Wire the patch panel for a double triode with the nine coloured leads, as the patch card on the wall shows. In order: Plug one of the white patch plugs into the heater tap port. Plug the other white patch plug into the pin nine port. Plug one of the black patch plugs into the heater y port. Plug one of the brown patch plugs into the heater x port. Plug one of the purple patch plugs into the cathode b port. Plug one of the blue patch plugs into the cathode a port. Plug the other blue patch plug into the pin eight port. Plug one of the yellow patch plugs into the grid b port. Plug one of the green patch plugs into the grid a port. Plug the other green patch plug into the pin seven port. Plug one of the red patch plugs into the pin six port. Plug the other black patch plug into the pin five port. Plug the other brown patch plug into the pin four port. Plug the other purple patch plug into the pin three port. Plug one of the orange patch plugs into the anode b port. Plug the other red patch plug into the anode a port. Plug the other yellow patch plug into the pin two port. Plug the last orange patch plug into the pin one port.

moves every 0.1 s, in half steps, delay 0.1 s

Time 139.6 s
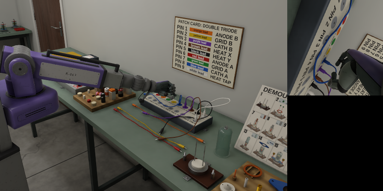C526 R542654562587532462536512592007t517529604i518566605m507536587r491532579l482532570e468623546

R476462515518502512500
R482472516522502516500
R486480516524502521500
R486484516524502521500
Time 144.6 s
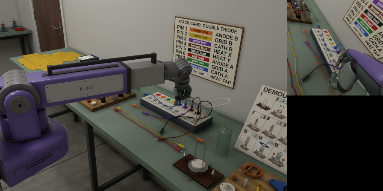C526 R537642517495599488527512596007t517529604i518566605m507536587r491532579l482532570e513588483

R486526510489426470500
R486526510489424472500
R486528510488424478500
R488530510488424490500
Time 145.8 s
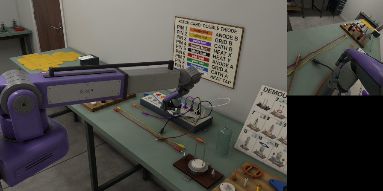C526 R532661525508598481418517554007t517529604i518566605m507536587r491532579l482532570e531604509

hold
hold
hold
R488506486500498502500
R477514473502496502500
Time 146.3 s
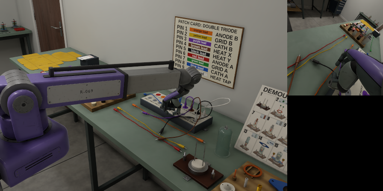C526 R531661524508598481418517554007t517529604i518566605m507536587r491532579l482532570e531604509

R463524457506492506500
R455534449510488508500
R457544451510490512500
R467550459506494512500
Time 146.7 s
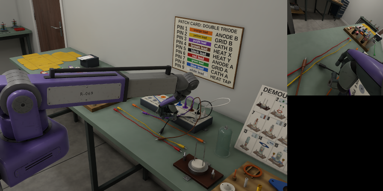C526 R525666517505599484414512550007t517529604i518566605m507536587r491532579l482532570e527609502

R483550476502498510500
R492544490
R498530498
R498520500
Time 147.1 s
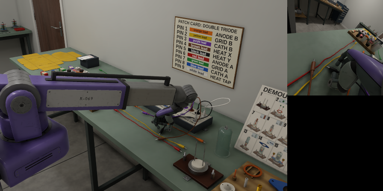C526 R520676512499599487413505548007t517529604i518566605m507536587r491532579l482532570e525619496

R500510500
hold
hold
R500504498t500501500i500499500
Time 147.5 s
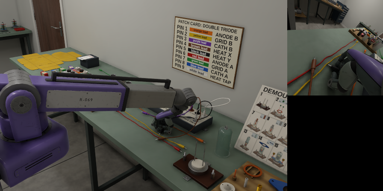C526 R520678512499599487413505548007t517529604i518566605m507536587r491532579l482532570e525622497

R500508498t500503499i500498499m500500499r500499498l501500500
Rt501505498i501496499m500499496r501499496l501499497
Rt501505498i501495499m500498496l502499496
Rt501504499m500498496r500499496
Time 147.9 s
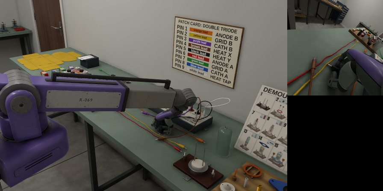C526 R520679512498599487413505548003t517531603i518564603m507536586r491531578l482532569e525622497

Rt500504499i500497500m500498496r500499496l502500496
Ri500498500m500498496r500499496l502500496
Rt500504499i500497500m500499496r500499496
Ri500497500m500499496r500499496l501499496
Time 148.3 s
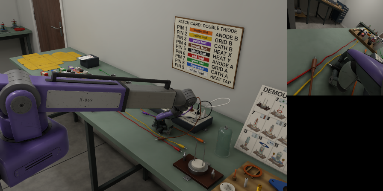C526 R520679512499599487413505549000t518536602i519560602m507533580r492530573l483531564e525622497

Rt500504500i500496500m500499496r500499496l500499496
R500500498m500499496r500499496
R500498498t501504499i501496499m500499496r500499496l500500498
R500494498t501505498m500500496r500499496
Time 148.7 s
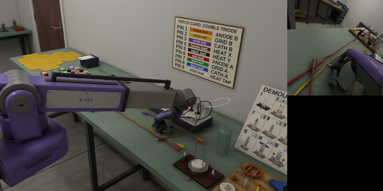C526 R520679512499599487413505549000t518537603i519559603m507532576r492529569l484530559e525622497

R500490498i501495498r500500496l500501499
R500484498t500504498i500496498m500501498l500501499
R498478500t500502499i500497499m500501500r500501498l500501501
R498472500m500501503r500501500l500500504
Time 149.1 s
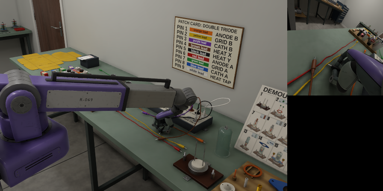C526 R520678512499599487413505548000t518537603i519559603m507532572r492528566l483531557e525621497

R500470500m500501505r499501502l500500505
R500474498r499501502
R500480498
hold
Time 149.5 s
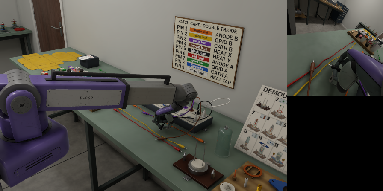C526 R520672512499599487413505549000t518537604i519559604m507533576r492530568l483531561e525616497

hold
Rm500500502r500500501l501500502
hold
hold
R486494492500502500500
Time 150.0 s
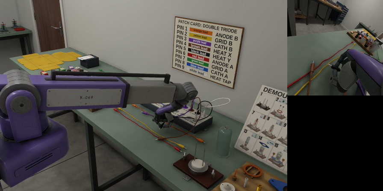C526 R520671512499599487413505549000t518536604i519559604m507533578r492530570l483531562e525615497

R472492481500506500500
R455488471500514500500
R445488465500520500500
R439488461500526500500
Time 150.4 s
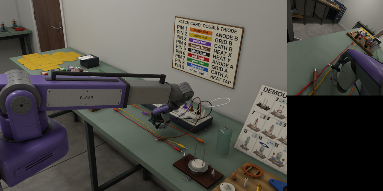C526 R514670508498599487416505554000t518536604i519559604m507533578r492530570l483531562e520614492

R439490459500530500500m500500499r500500498
R439496459500532500500t501503499i501496498m500500498r500500497l501500500
R439502459500532502500t501504498i501495497m500500497r500500496l501500499
R441512461500532502500m500500496r500499496l501500497
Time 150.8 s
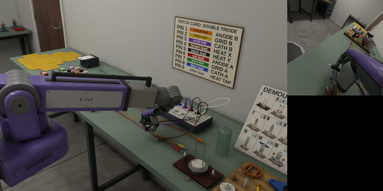C526 R502669500495599488429505570000t518536604i519559604m507533577r492530570l483531562e506612480

R445522463500528500500t500505497i501495497m500499496r500499496
R459532473500518500500t500506497i501495497m500499496r500500496l501500498
R470538481r500500496l500500498
R486532492t501504498i501495498m500500498
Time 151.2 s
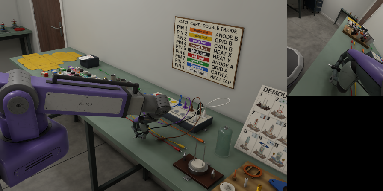C526 R492674493493599489442505581000t517537603i519559603m507532572r492529566l483530558e493615470

R494524496t501503499i501497499
R498512498t500501500i500499500m500500501r500500501l501500501
Rt499500500i500500499m500500501
Rt500499499i500500499
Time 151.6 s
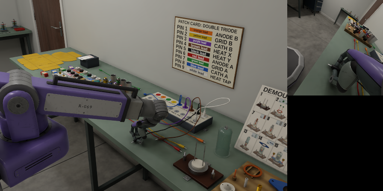C526 R490678493493599489442505581000t518536604i519560604m507532571r492529565l483530557e491620469

Rt500499499i500501499l500500501
Rt500498500i500501500
Rt500496500i499503500
Rt500493501i499506501m500501505r500500503l500500502
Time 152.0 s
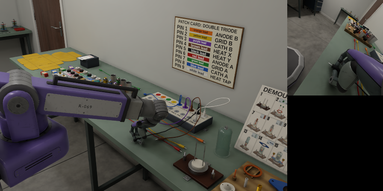C526 R490678493493599489442505581000t517535604i519561604m507532572r493529566l483530558e491620469

Rt500495500i499505501m499502509r499501505l501499505
Rm499502507r499501506l500501508
R500498500l500501505
R500486500m500501503r500501503l500501504
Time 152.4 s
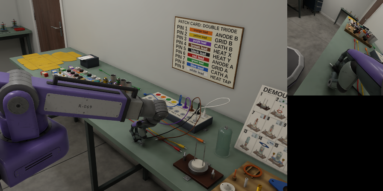C526 R490678493493599489442505581006t517529604i518567605m506534579r492530572l483530564e491620469

R500472500m500501503r500501503
R500460498m500501503r500501503l500501502
R500458498m500501503r499501503l500501502
R500472498m500501503l500501502
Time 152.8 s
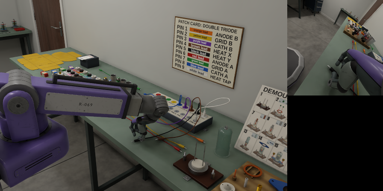C526 R490672493493599489442505581007t517529604i518567605m506535582r492531576l482531567e491616468

R500488500m500501503r500500502l500501502
Rm500501503r500500501l500501502
Rl500501502
Rl500500502
R500496512500500496500
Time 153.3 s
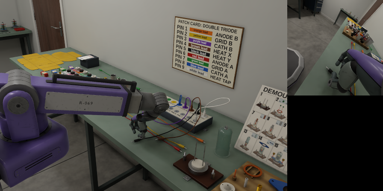C526 R490670493493599489442505581007t517529604i518567605m506536586r491531578l482532569e491613468

R499488532500496490500
R507484560502496482500
R518486584505502472500
R532486601507510462500
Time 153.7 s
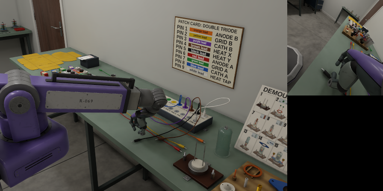C526 R491668499500599489441509580007t517529604i518567605m506536586r491531578l482532570e489610474

R542488605509520456500
R548486605513528454500
R548482601519534456500
R546478603523540463500
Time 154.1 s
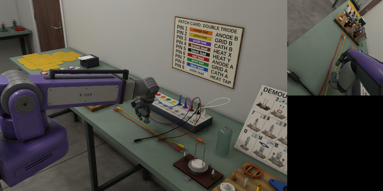C526 R500666520525596492455519587007t517529604i518567605m506536586r491531578l482532570e483607487

R542476605527544471500
R534476611528548483500
R519478612528550497500
R507484616526554513500
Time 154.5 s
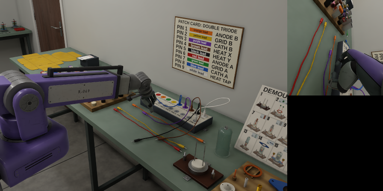C526 R508661541542591496486511598007t517529604i518567605m506536586r491531578l482532570e476607500

R497490614521558526500
R492496610517562536500
R488500600513564540500
R490502592511566538500
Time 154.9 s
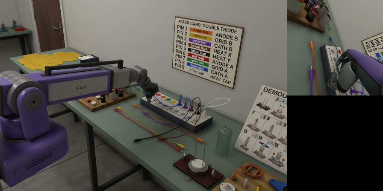C526 R508660565525597494526499597007t517529604i518567605m506536586r491531578l482532570e476606520

R494502592511570536500
R502502594513570530500
R510500598515568524500
R516500592516556516500
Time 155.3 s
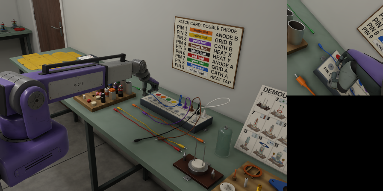C526 R506661584498600496567504575007t517529604i518567605m506536586r491531578l482532570e477606542

R518500576514540510500
R515500548510524504500
R508500520
R502498502502502500500
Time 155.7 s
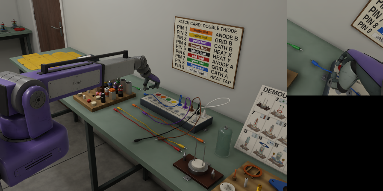C526 R508661600489599507586506552007t517529604i518567605m506536586r491531578l482532570e479607558

hold
hold
hold
hold
R500498494
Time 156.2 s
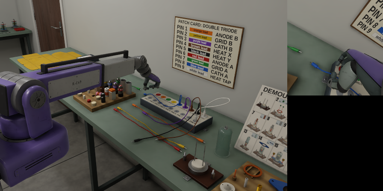C526 R509661601489599508586505551007t517529604i518567605m506536586r491531578l482532570e479607558

hold
R500496496
hold
hold
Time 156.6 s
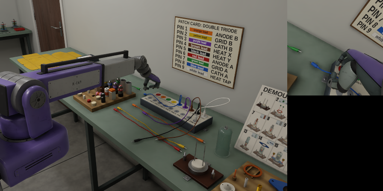C526 R509661600489599508586505551007t517529604i518567605m506536586r491531578l482532570e479607558

hold
R494506510500502500500
R485514526500504500500
R475524543502510500500
R469532553502516500500
